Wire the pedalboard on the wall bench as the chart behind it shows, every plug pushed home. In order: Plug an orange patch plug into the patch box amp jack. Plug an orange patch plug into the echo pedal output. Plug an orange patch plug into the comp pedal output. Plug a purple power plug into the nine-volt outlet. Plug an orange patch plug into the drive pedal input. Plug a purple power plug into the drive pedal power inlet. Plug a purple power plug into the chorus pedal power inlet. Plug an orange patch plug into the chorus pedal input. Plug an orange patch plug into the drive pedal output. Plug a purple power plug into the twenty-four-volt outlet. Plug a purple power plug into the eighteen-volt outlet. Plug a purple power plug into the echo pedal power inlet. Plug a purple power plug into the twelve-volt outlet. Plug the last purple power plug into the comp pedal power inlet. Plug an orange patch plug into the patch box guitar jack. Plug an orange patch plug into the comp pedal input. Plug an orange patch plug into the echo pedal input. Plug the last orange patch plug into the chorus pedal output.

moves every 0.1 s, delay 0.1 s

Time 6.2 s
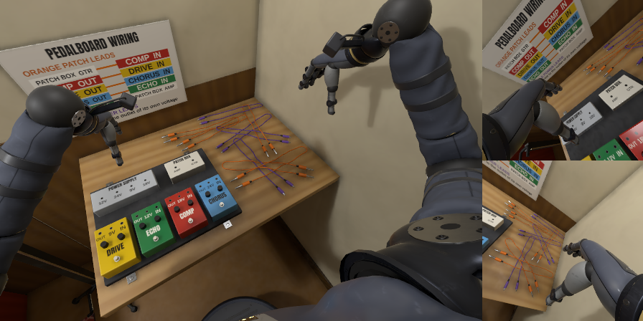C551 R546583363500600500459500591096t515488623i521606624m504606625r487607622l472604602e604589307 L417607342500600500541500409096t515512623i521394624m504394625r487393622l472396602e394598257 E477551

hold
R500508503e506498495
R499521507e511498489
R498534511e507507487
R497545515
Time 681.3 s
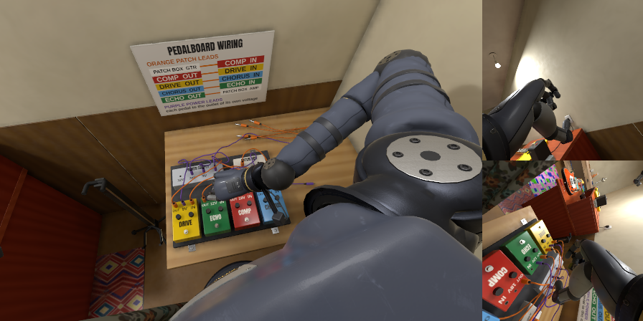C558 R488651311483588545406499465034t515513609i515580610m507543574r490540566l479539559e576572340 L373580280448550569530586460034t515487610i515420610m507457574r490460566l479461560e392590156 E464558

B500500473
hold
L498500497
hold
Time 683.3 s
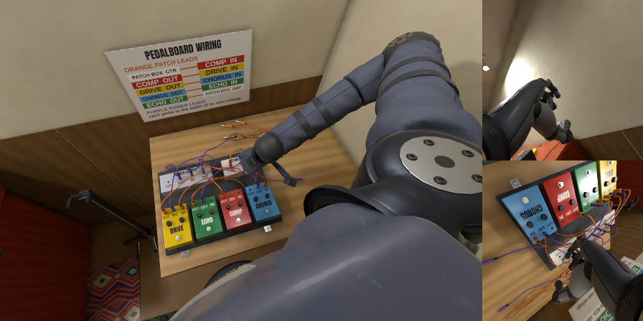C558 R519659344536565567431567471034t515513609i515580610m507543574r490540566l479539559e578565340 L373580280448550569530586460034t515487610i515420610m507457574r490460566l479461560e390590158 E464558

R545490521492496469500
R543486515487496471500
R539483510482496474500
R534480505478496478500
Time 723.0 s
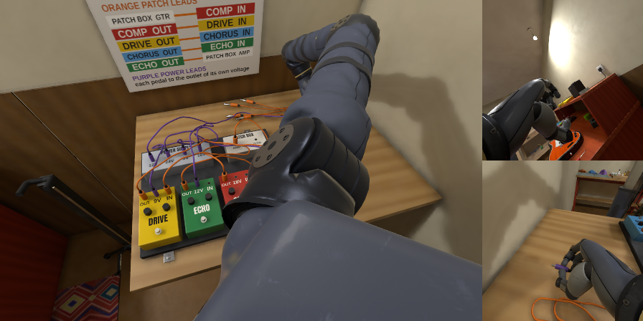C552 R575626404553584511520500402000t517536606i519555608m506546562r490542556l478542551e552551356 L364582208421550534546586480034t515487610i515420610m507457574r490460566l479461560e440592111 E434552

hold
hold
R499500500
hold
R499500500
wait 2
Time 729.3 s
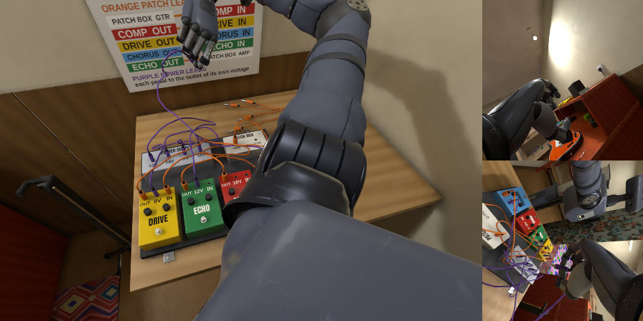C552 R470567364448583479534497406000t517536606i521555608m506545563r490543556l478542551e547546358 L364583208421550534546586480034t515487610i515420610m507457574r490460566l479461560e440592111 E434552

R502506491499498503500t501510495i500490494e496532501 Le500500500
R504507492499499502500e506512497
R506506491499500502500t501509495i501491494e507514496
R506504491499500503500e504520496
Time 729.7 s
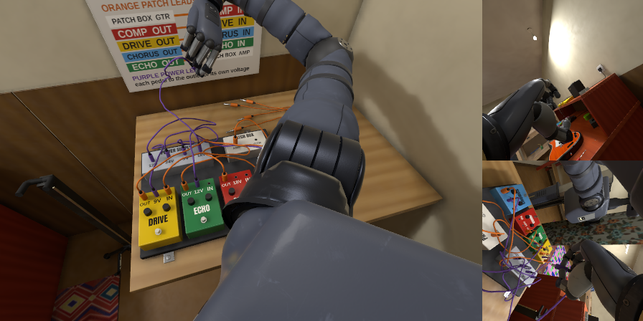C552 R472570360445580477536497407000t517536606i520555608m506545563r490543556l478542551e546562358 L364582208421550534546586480034t515487610i515420610m507457574r490460566l479461560e440592111 E434552

R509510486498499506500e504536492
R516521474495498510500e510556482
R522527466494498514500t501511494i500490494e520560471
R524528463494498515500t502513493i501488493e529551463
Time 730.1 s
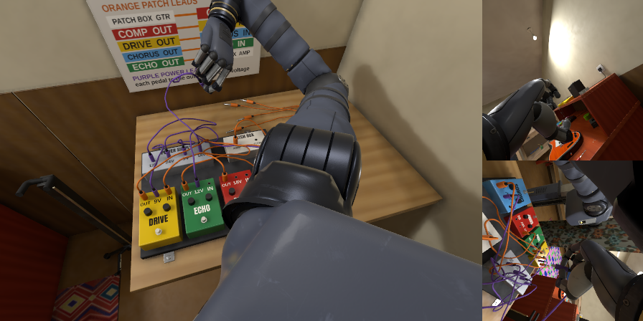C552 R477576351436572472537497407000t517536606i520555608m506545563r490543556l478542551e549579354 L364583208421550534546586480034t515487610i515420610m507457574r490460566l479461560e440592111 E434552

R524529463494498515500t502515492i502487492e533539459
R523530464494498514500t503516490i504485490e537529455
R521533466494497514500t503518489i504483488e538518453
R519537470494497513500t503520488i504482487e532517452
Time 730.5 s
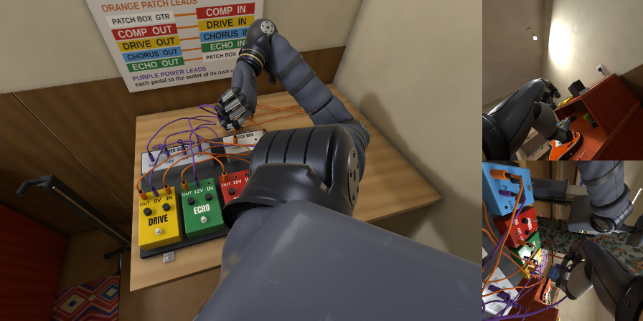C552 R487589335423553465540498408000t517536606i519555608m506545563r490543556l478542551e563598336 L364582208421550534546586480034t515487610i515420610m507457574r490460566l479461560e440592111 E434552

R516541476495498511500e519522453
R512545481495498509500e513517460
R507542488497498507500e512506473
R503534496498499503500e506503486
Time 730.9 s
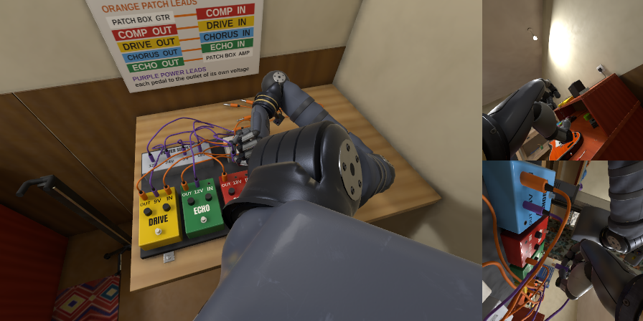C552 R493607325416537459543498410000t518536606i519555608m506545563r490543556l478542551e573606316 L364583208421550534546587480034t515487610i515420610m507457574r490460566l479461560e440592111 E434552

R500522500499500501500e500504494
R500509500500500500500
Rt503519489i504482488
Rt502514492i503486491m500500499r500501499l500500499
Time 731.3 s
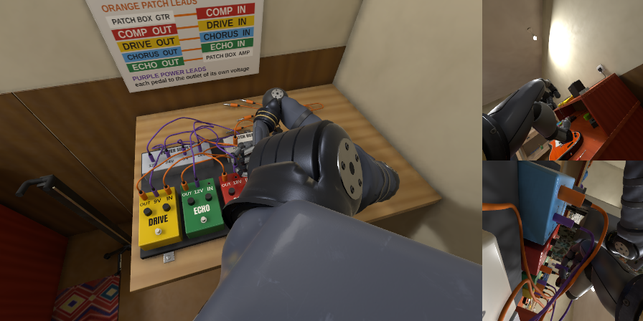C552 R493614324416535459543498410000t518536606i519555608m506545563r490543556l478542551e575607312 L364582208421550534546586480034t515487610i515420610m507457574r490460566l479461560e440592111 E434552

Rt501510495i502490494
R499504499
R497510498
R497511497l501500501
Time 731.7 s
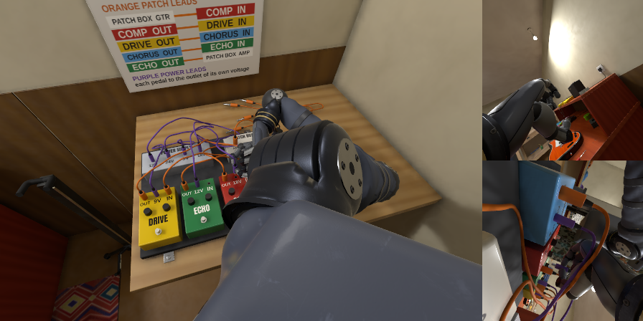C552 R493615324416535459543498410000t517536606i519556608m507545562r490544555l478542550e575607312 L364582208421550534546587480034t515487610i515420610m507457574r490460566l479461560e440592111 E434552

R499509498
R500507500
R500505501
hold
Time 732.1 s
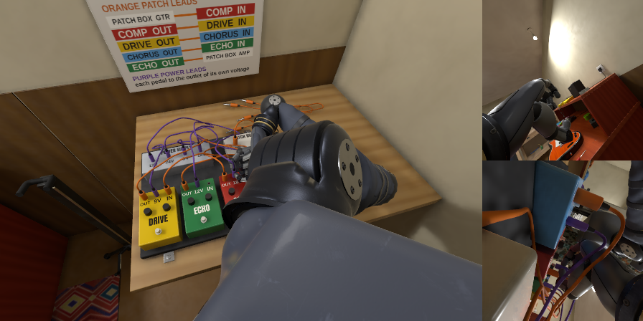C552 R492619324416535459543498410000t517536606i519556608m507545562r490544555l478542551e574609311 L364582208421550534546587480034t515487610i515420610m507457574r490460566l479461560e440592111 E434552

R501501501
R502501502
R503502503
R502502503t502512494i503488493m500500501r500499500
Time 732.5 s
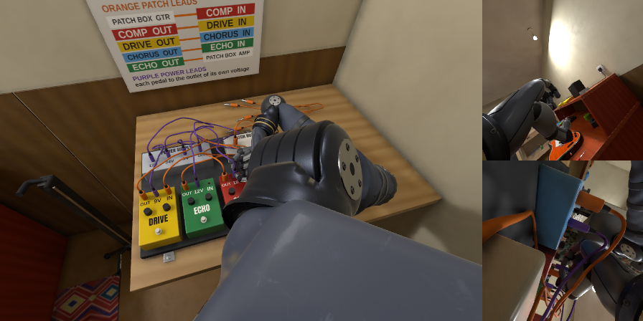C552 R493620324416535459543498410000t517536606i519556608m507545562r490544555l478542551e574609311 L364582208421550534546587480034t515487610i515420610m507457574r490460566l479461560e440592111 E434552

R501502502t502514492i503486491
R501502501t503516491i504484490
Rt503518489i504482488
Rt503519488i504480486
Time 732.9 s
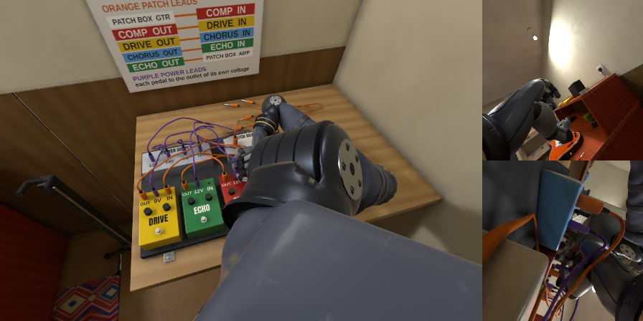C552 R493620325416535459543498410000t517537606i518556609m507545563r490543556l478542551e574609311 L364583208421550534546587480034t515487610i515420610m507457574r490460566l479461560e440592111 E434552

Rt503520487i505480485
R500502501
hold
hold
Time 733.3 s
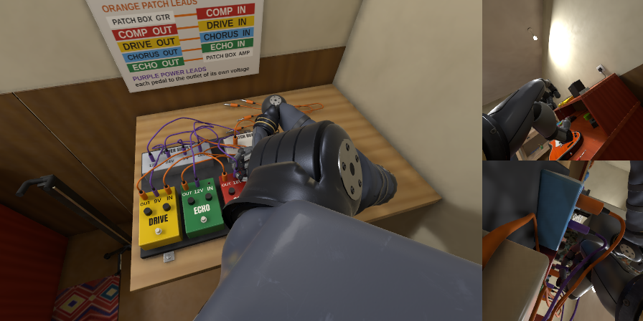C552 R493620325416535459543498410000t517537606i518556609m507545563r490543556l478542551e574609311 L364583208421550534546587480034t515487610i515420610m507457574r490460566l479461560e440592111 E434552

R500497501
R500493501
R500489500t503518488i504481486
R501488500t502514492i503485490m500500499r500501499l500500499
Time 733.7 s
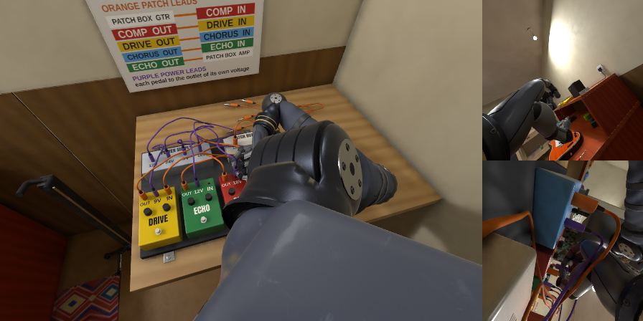C552 R493618325416535459543498410000t517537606i519556609m507545563r490543556l478542551e574609311 L364582208421550534546586480034t515487610i515420610m507457574r490460566l479461560e440592111 E434552

R501492500t502510495i503489493
R500497500i502489494e502497502
hold
Rr500500501l500500501
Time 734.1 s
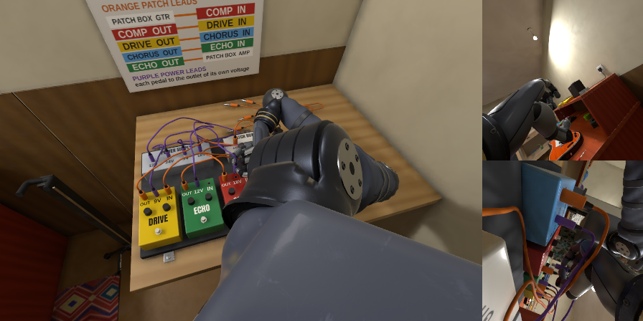C552 R494615325416535459543498410000t518536607i520556609m507545562r490544555l478542550e575607312 L364582208421550534546586480034t515487610i515420610m507457574r490460566l479461560e440592111 E434552

hold
hold
hold
R498504496
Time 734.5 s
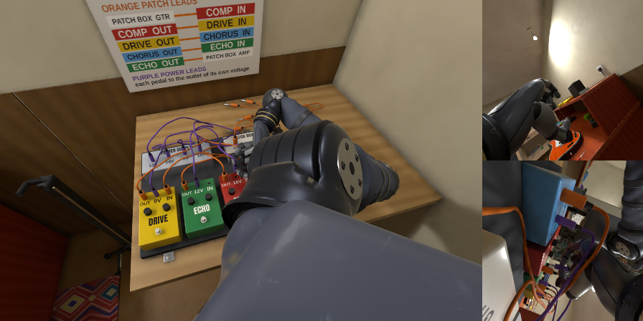C552 R493615325416535459543498410000t518536607i521556609m507545562r490544556l478542551e575607312 L364582208421550534546587480034t515487610i515420610m507457574r490460566l479461560e440592111 E434552

R497507493
R498507495
R500506499
R500506500
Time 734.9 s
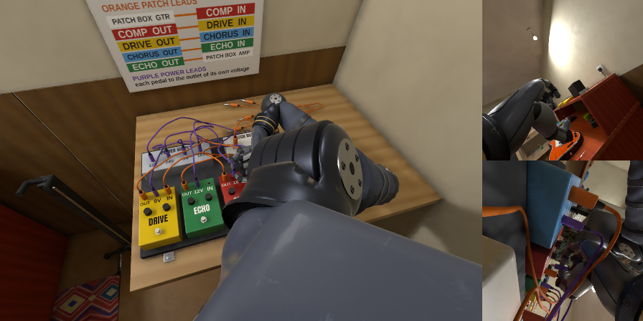C552 R493618323416535459543498410000t518536607i521556609m507545562r490544556l478542551e574608310 L364582208421550534546586480034t515487610i515420610m507457574r490460566l479461560e440592111 E434552

R500505500
R501502501
R502501502
R502501503m500500501l501500500
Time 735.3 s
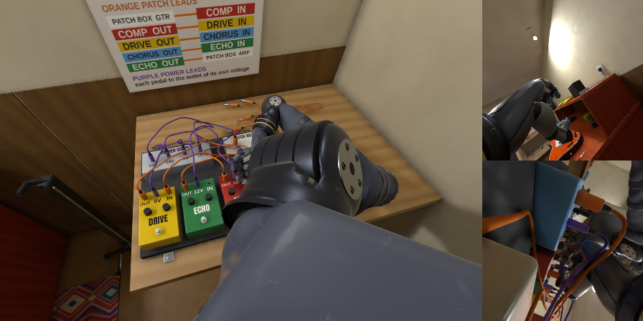C552 R493619323416535459543498410000t518536607i521556609m507545562r490544556l478542551e574609310 L364582208421550534546587480034t515487610i515420610m507457574r490460566l479461560e440592111 E434552

R502501503t502512493i500488492
R502501503t502514492i500486491
R502500502t502513493
R502500502t501510494i502489493
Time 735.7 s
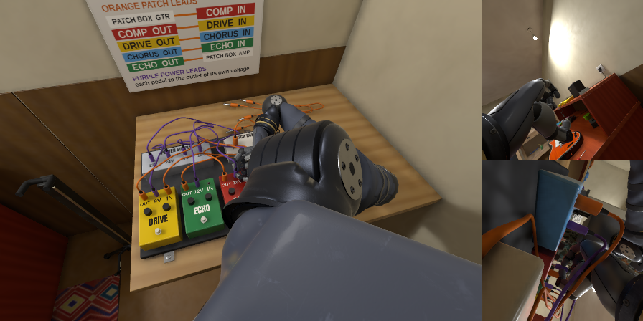C552 R494620324416535459543498410000t517536607i519555609m507545563r490544556l478542551e574609310 L364582208421550534546586480034t515487610i515420610m507457574r490460566l479461560e440592111 E434552

hold
R499501500t502511494i501488493
R497502501t502513492i497486490
Rt503515491i498484489
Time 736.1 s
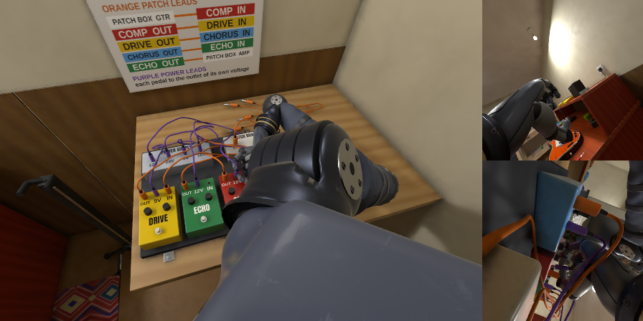C552 R494620325416535459543498410000t516536606i519556609m507545563r490544556l478542551e574609311 L364582208421550534546587480034t515487610i515420610m507457574r490460566l479461560e440592111 E434552

R499501500t503511494i502488492m500500499
Rt502510495i502489493
hold
hold
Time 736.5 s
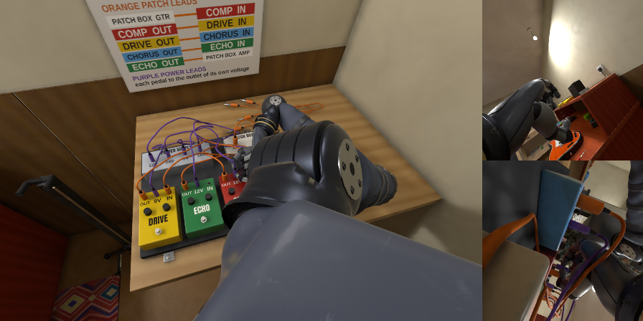C552 R493620325416535459543498410000t517536606i519556609m507545562r490544556l478542551e574609311 L364582208421550534546587480034t515487610i515420610m507457574r490460566l479461560e440592111 E434552

hold
R501502501
R501505501
R500506501t502511494i502488492m500500501
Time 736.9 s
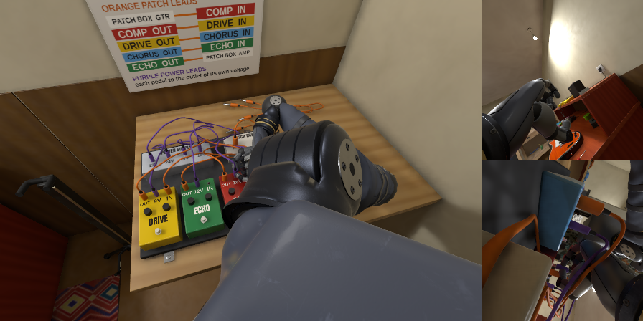C552 R494620325416535459543498410000t516536606i519556609m507545562r490544556l478542551e574609311 L364582208421550534546587480034t515487610i515420610m507457574r490460566l479461560e440592111 E434552

R499507502t503513493i503486491
R499508502t504515492i503484489
R499508502t504517490i503482487
R499507502t505518489i504481486
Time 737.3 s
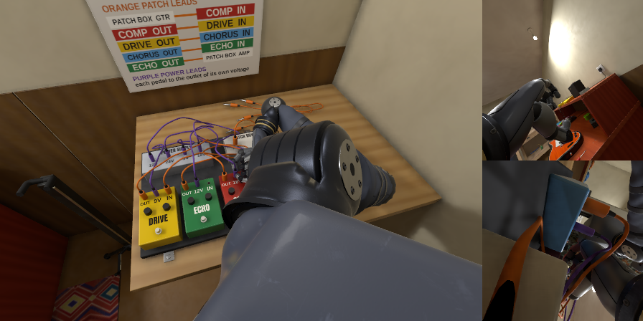C552 R493623325416535459543498410000t515537606i518556609m507545563r490544556l478542551e573610311 L364582208421550534546587480034t515487610i515420610m507457574r490460566l479461560e440592112 E434552

Rt505520487i505479484
hold
hold
R499497502t503511494i503488493e502497502
R499492502t501500500i500499500e503495503
